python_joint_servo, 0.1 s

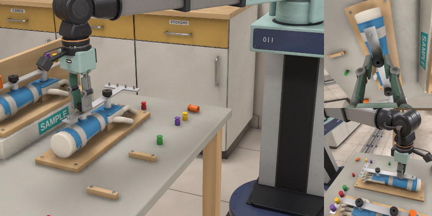R joints 26 91 179 179 0 -91 167, 784 -358 104, 0 0 -100, -23 -97 0, 24. Torso joints 615. Camera 1678 292 516, -84 -41 -37, -43 90 -2
arm.servo_j([0.454, 1.595, 0.179, 0.179, 0.000, -1.594, 2.919])
arm.gripper.move(0.024)
torso.move(0.615)

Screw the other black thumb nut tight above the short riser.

arm.servo_j([0.455, 1.594, 0.179, 0.179, 0.001, -1.593, 2.918])
arm.gripper.move(0.034)
